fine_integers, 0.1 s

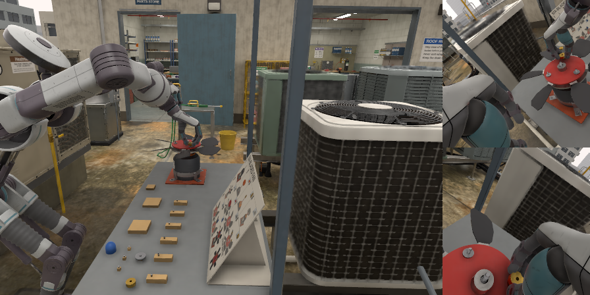R 746 87 215, 2 1 -100, 100 -7 2, 15, tips 20 40 153, 33 74 154, 9 77 154. L 637 414 330, 1 0 -100, -89 46 0, 27, tips 21 -35 153, 34 -81 155, 9 -82 155. Base. Camera 752 -1294 637, 10 94 -31, 99 -10 2
74621,8743,21522,22987,21328,323,1519,2028,3991,15285,3336,7439,15423,855,7660,15426,63668,41369,32986,-16360,26744,-7,2654,2133,-3467,15290,3384,-8120,15462,912,-8204,15480,0,0,0

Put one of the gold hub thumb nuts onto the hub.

74869,8897,21424,27182,15512,146,46,2441,5937,14670,3157,6473,15140,826,6712,15050,63741,41323,32965,-16358,26749,-16,2648,2154,-3496,15305,3335,-8144,15463,909,-8198,15484,-3,-15,0
